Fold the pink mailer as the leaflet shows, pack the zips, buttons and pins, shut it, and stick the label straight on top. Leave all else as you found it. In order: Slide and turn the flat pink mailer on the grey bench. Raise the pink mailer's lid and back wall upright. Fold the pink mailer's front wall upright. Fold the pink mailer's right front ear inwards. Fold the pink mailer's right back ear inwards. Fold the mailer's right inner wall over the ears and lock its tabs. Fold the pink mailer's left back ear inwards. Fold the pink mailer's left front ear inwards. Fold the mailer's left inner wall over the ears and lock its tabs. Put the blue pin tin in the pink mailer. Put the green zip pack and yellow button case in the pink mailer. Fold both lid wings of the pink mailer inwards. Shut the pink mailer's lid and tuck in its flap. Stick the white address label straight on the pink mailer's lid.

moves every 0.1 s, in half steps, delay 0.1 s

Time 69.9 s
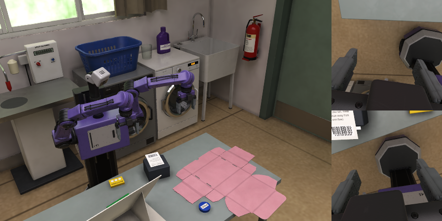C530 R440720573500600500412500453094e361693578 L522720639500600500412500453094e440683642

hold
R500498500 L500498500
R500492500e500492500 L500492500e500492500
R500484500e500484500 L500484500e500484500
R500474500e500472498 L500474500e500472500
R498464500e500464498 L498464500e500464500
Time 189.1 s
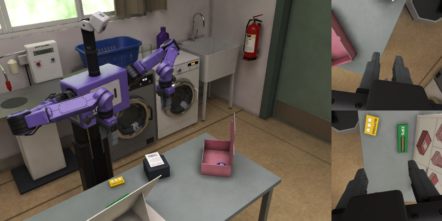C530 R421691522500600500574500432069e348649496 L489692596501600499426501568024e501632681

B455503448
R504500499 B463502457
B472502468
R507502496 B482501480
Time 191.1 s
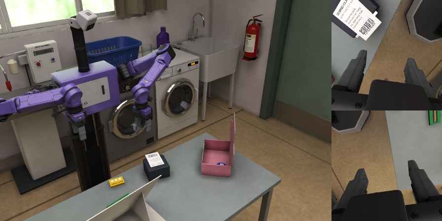C530 R389692534500600500560500420069e306648525 L458719582501600499419502559064e493633656

L421608403494434501500e451524345
L409580387494424501500e428520346
L398560375494416501500e409518350
L395558370493412504500e394524358
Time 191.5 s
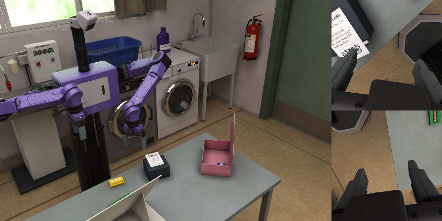C530 R389691534500600500560500420069e306648525 L446736567501600497403502525094e486636631

L395564370493412504500e386540366
L398578373493414504500e380560377
L404584384492420502500e382572395
L430566415494442501500
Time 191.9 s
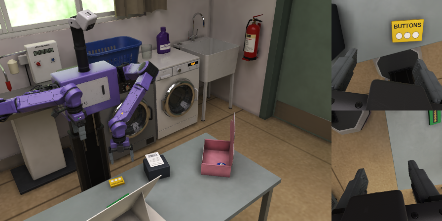C530 R389691534500600500560500420069e306648525 L430746547502600496402501478094e469642609

L458538452
hold
L495504495
hold
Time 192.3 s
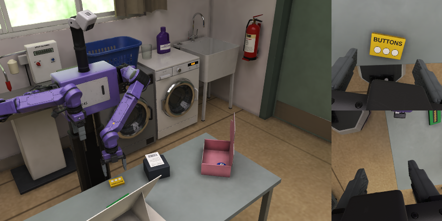C530 R389691534500600500560500420069e306649525 L423753538503600494409500459094e458650600

L500500500498500500500
hold
hold
L500532500
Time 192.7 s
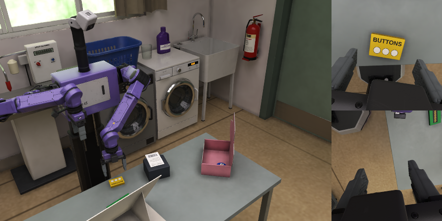C530 R389692534500600500560500420069e306649525 L423753538503600494409500459094e458649600

L502564500
L500584500
L500584500e488562484
L500572500
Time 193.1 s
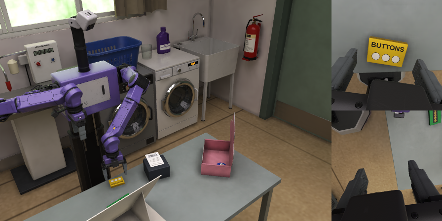C530 R389691534500600500560500420069e306649525 L423762538503600494409500459094e456654599

L500560502
L500538502
hold
hold
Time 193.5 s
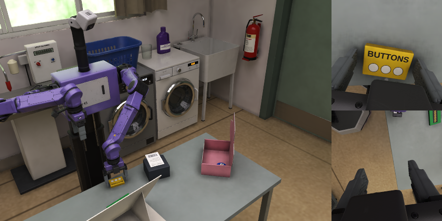C530 R389691534500600500560500420069e306648525 L423771538503600494409500459094e455662597

L500502500500500500488
hold
hold
hold
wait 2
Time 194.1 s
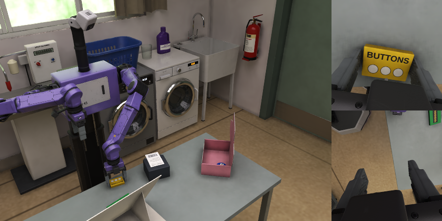C530 R389691534500600500560500420069e306648524 L423772538503600494409500459082e455662597

hold
hold
L498498502
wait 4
L500500500500500500497
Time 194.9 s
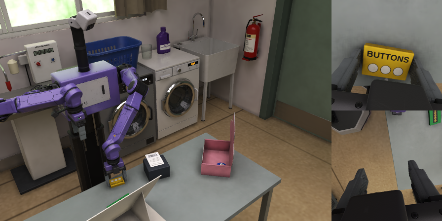C530 R389691534500600500560500420069e306648525 L423771539503600494409500459082e455662597

L500500500500500500496
L500500500500500500497
hold
L500500500500500500497
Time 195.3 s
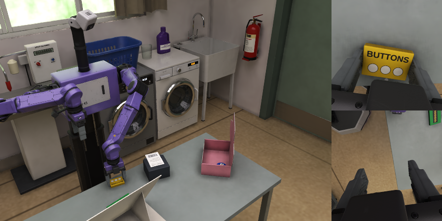C530 R389691534500600500560500420069e306648525 L423771538503600494409500459076e455662597

hold
hold
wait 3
R546498467500496500503 L501456504
R592496434500494500500 L506412507e522432518
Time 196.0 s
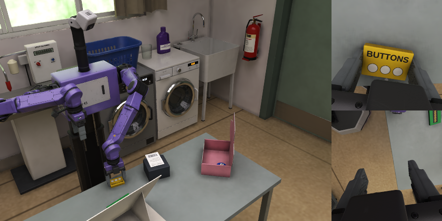C530 R389691534500600500560500420069e306648525 L423771539503600494409500459075e455662597

R627500410500492500500 L519374520500498500500e538402532
R642508400500490500500 L535364539500494500500e550388550
R635532406 L553364564500492500500
R619558418498492498500e616538488 L566368585500490500500
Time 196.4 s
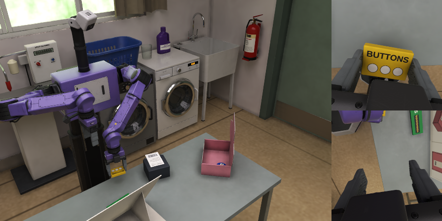C530 R408692520500600501564501423072e322647521 L427753542503600493409500458075e459649601

R592596434498494498500e590562490 L575370598502490500500
R571628449498494498500 L581374603502488502500
R555654461 L581374605502488502500e566410637
R546668467 L583376604502488502500e560424648
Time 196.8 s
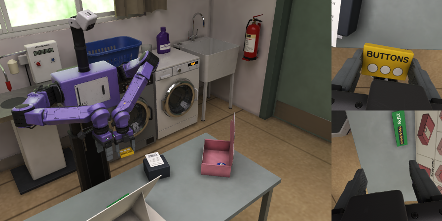C530 R424710508499600501567501426072e341657519 L440730559503600493412499452075e473627622

R540674470498498498500 L581376607502488500500e552438658
R539676471500496498500 L581376607502488500500e544452666
R539678473 L584378608502488500500e535466673
R535670474 L586382610502486500500e527482674
